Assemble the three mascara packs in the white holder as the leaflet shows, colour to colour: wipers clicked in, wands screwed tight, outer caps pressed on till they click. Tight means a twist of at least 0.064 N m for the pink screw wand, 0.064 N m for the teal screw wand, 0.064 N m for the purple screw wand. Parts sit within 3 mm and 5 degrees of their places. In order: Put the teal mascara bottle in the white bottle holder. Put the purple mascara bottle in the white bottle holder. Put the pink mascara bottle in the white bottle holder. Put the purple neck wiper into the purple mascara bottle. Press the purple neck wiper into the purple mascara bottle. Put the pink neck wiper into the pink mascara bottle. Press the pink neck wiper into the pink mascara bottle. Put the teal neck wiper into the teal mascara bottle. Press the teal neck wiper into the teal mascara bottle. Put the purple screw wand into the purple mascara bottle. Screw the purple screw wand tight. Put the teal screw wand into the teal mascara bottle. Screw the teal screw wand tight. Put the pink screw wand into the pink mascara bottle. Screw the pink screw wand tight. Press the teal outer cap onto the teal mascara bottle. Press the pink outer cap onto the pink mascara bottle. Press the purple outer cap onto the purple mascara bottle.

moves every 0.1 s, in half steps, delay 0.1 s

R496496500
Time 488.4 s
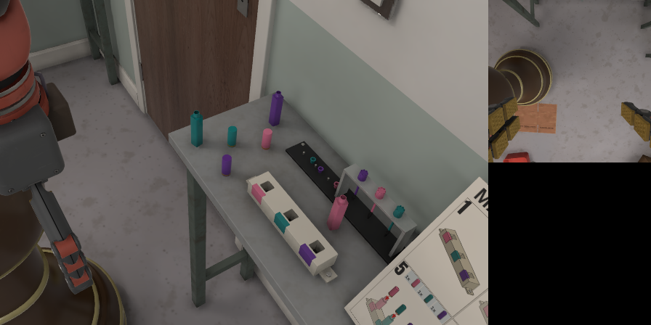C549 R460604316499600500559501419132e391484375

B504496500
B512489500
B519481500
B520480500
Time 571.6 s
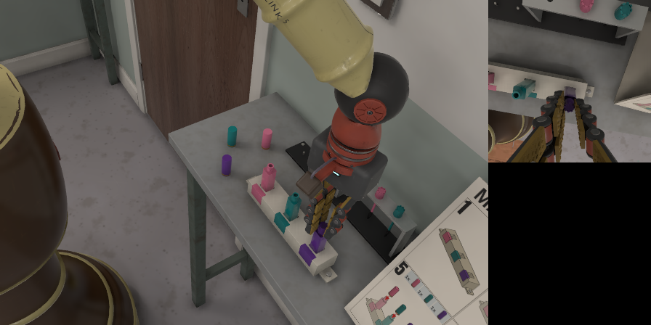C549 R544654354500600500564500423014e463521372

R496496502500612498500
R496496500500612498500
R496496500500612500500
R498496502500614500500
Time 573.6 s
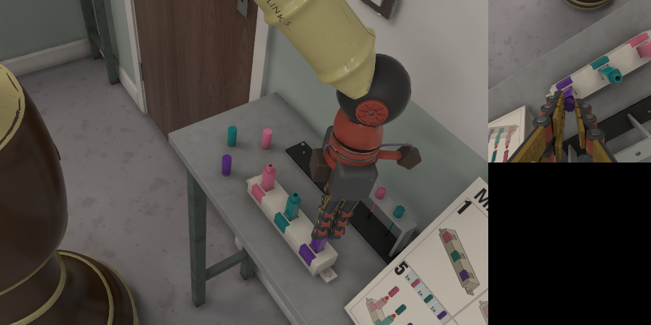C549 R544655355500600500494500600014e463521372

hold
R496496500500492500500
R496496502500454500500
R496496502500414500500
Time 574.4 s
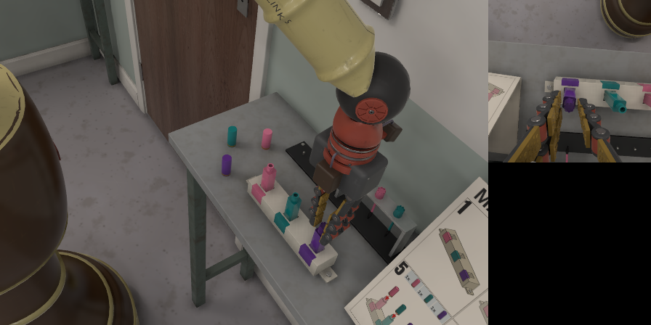C549 R544655355500600500429500571023e463521373

R496496500500388500500
R496496500500388500500
R496496500500388500500
R496496500500388500500
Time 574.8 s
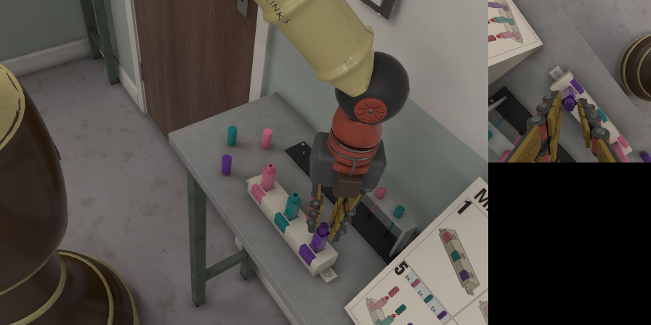C549 R544655355500600500400500497023e463521373

R496496500500388500500
R496496498500386500500
R496496498500386500500
R496496498500388500500
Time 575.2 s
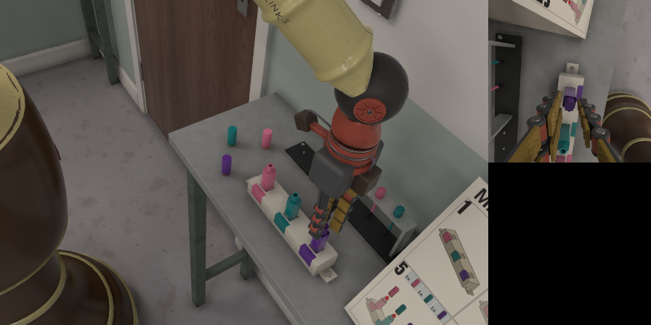C549 R544655355500600500434500425023e463521373

R496496500500388500500
R498496500500388500500
R498496500498388500500
R498496498498388498500
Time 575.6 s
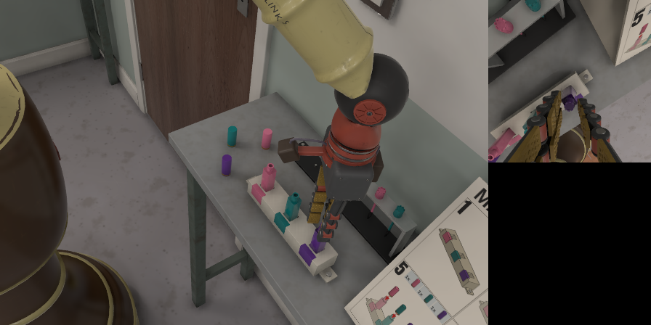C549 R544655354500600500509500400023e463521372

R498496500500388498500
R498496500500388500500
R498496500500388500500
R498496500500388500500
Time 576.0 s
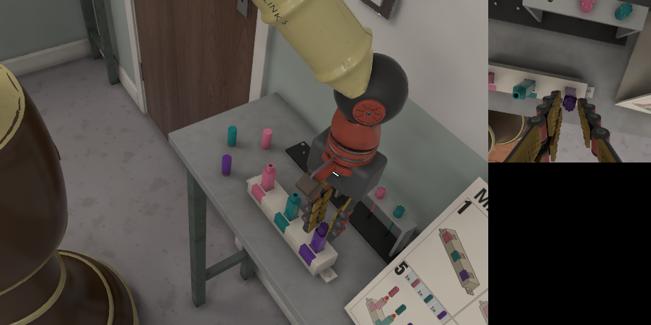C549 R544655354500600500579500438023e462521372

R498496500498388500500
R498496500498386500500
R498496502500386500500
R498496502500388500500
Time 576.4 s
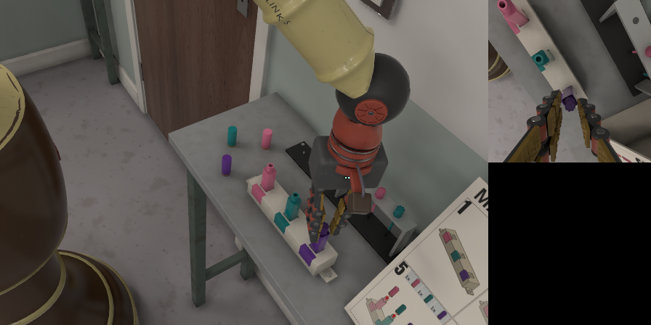C549 R544655354500600500599500515023e463521372

R498496502500388500500
R498496502500396500500
R498496500500434498500
R498496500500474498500
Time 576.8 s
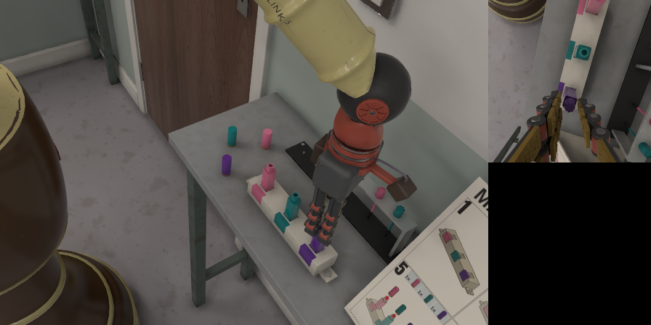C549 R544655354499600500558500581023e463521372

hold
R498496500500500500484
hold
hold
